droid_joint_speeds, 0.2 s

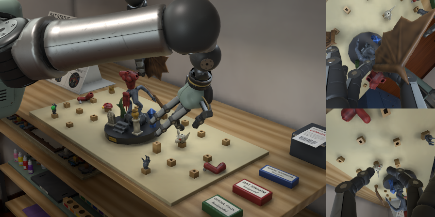R joints 118 60 -124 111 -57 16 -18, 523 -265 126, 11 33 -94, -94 34 0, 24, tips 0 -22 145, 23 102 129, 0 20 146, -23 102 129. L joints 119 11 -115 84 -56 42 -147, 545 -36 223, -15 -29 -94, -73 -61 31, 0, tips 0 1 140, 23 -87 141, 0 -7 147, -23 -78 145. Torso joints 713. Base. Camera -264 -1044 638, 61 69 -39, 75 -66 0

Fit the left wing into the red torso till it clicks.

[0.00, 0.00, 0.00, 0.00, 0.00, 0.00, 0.00, 0.81, 0.000, 0.000, 0.000, 0.000, 0.000, 0.000, 0.000, 0.000, 0.000, 0.000, 0.000, 0.000, -0.05, -0.19, -0.12, -0.31, -0.04, 0.22, -0.12, 1.00, 0.000, 0.000, 0.000, 0.000, 0.000, 0.000, 0.000, 0.000, 0.000, 0.000, 0.000, 0.000, 0.000, 0.000, 0.000, 0.00]
